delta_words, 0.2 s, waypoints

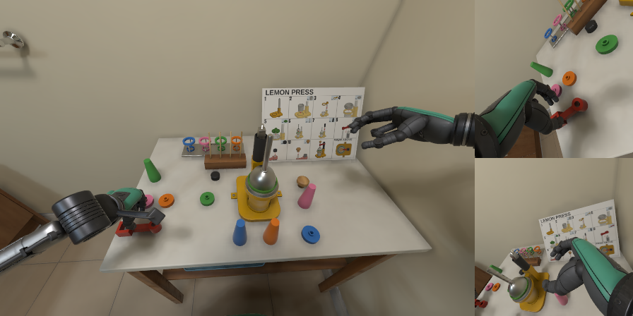R 293 230 329, -83 56 8, 10 1 99, 53, tips 15 13 125, 23 80 125, 6 80 125, -10 40 66, -21 39 59. L -276 448 236, -22 98 -2, 9 0 -100, 33, tips 15 -23 125, 23 -70 126, 6 -71 125, -10 -40 66, -22 -39 60. Base. Camera 523, 1 68 73, 100 -1 0

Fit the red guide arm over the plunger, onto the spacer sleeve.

R tipaway 0 close 1t500499500i501499500r500500500l501500499 L left 7 down 32 near 1 tipright 1 close 1t500499500i500501500m500501500r500500500l500500500 B500500500
